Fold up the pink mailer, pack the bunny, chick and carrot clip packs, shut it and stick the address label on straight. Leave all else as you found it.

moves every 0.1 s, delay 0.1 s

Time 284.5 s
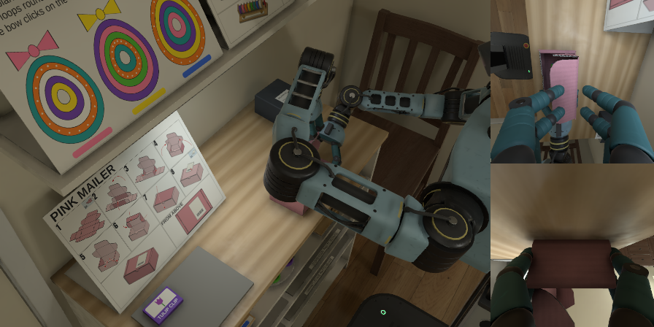C547 R549760489453558433582501443102t520440632i519557633m481558633r481438631e650726512 L532715477490599506418488555018t518519629i519485629m481485629r481517629e521665399

L498501500
hold
hold
L502500498501500502500t500499500i500500501m500500501r500501500
L509500494505500507500t500497499i500505499m500505499r500496499
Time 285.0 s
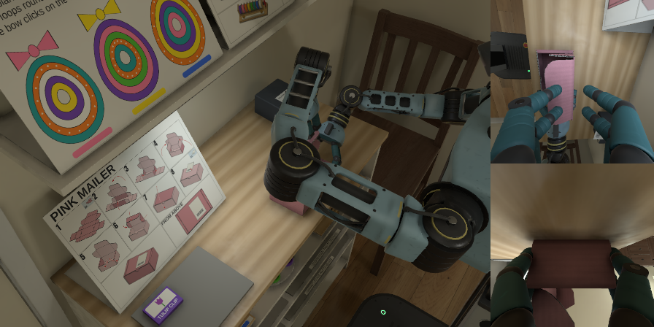C547 R549760489453558433582501443102t520440632i519557633m481558633r481438631e650726512 L531716478490599507418488555030t518523631i519477631m481477631r481523631e521666399

L518501488509500514500t500491497i500514495m500515495r500487496
L524502484513501519500t500498500i500505499m500505499r500497500
L526504482514501521500t500492498i500512496m500512496r500489497
L525507482514500521500t500503501i500494502m500494502r500504502
L523511484514500521500t500503501m500493502
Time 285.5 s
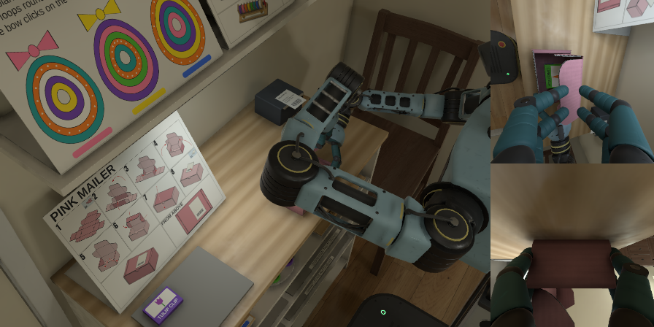C547 R549760489453558433582501443102t520440632i519557633m481558633r481438631e650726512 L538717473468592521424462552010t518515629i519489628m481489628r481513629e519663394

L515518490513500520500
L504523497512500518500
L490523506508500512500e502507509
L480519512505500507500t500496500i500504500m500504500r500496500e500506504
L482512511
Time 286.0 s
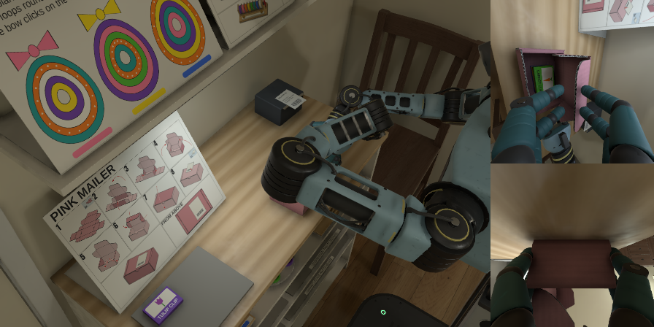C547 R549760489454558433582501443102t520440632i519557633m481558633r481438631e650726512 L540724472447577536437436543023t518520631i519481631m481481631r481519631e520663396

L489506506t500496500m500504500
Lt500496500i500504500m500504500r500496500
Lt500502500i500504500m500504500r500501500
R500502499499500500500 Lm500504500
Li500504500m500504500
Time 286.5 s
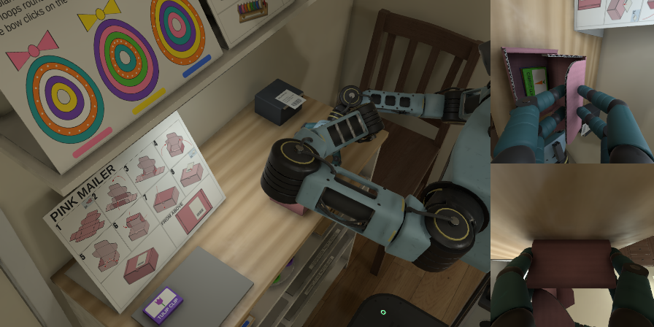C547 R549760489454558434582501443102t520440632i519557633m481558633r481438631e650725512 L537726474446575537438434542013t518516631i519487631m481487631r481515631e520664397

Li500504500m500504500
Li500504500m500504500
Lt500501500i500504500m500504500
Li500504500m500504500r500501500
Rt499537503i500447497m500465502 Li500504500
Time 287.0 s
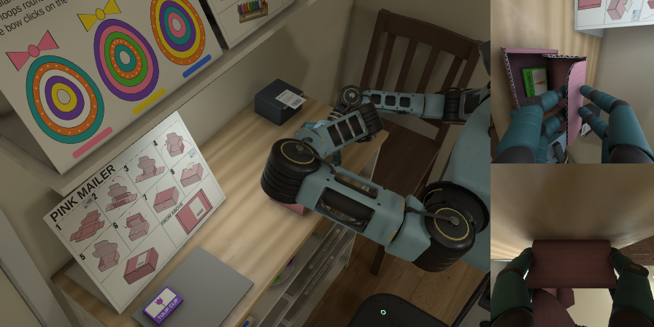C547 R549760489454558433582501443102t520440632i519557633m481558633r481438631e650725512 L537726474446575537438434542010t518518631i519493631m481493631r481517631e520664397

Lt500494498i500508496m500509496r500490497
Lt500496500i500502500m500501500r500496500
Li500500501m500498501r500502501
Lt500498499i500506498m500507497r500493498
Lt500491496i500517490m500518490r500482492
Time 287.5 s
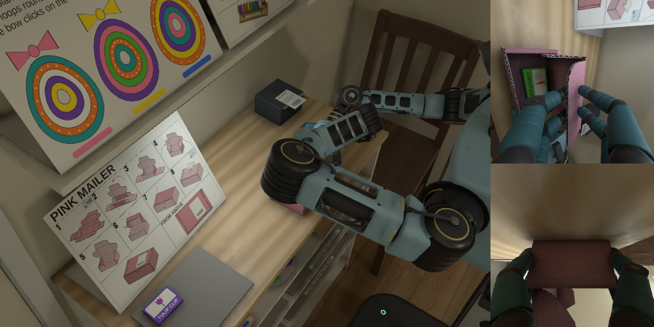C547 R549760489454558433582501443102t519440632i519557633m481558633r481438631e650725512 L537726474446575537438434542004t518516631i519496631m481495631r481516631e520664397

Lt500484492i500525483m500526483r500473485
L500500500499500499500i500522485m500523485
L499498501496500494500
L497496502492500488500r500475487
L495494503489500483500t500487494
